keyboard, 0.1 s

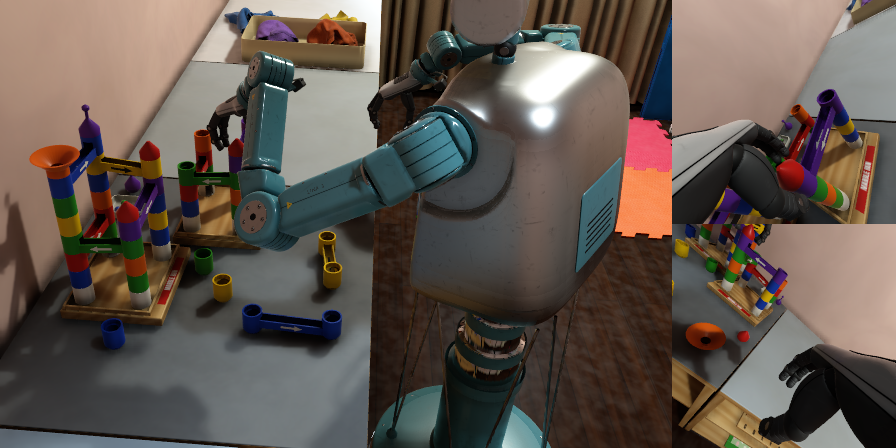R 170 764 1554, 0 100 0, -99 0 16, 57, tips 15 11 124, 21 82 126, 4 83 126. L -176 689 1267, 0 100 0, 83 0 -56, 57, tips 15 -11 124, 22 -83 126, 4 -83 125. Base. Camera 1663, 2 57 82, 100 -4 0

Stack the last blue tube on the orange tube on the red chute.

L> r6
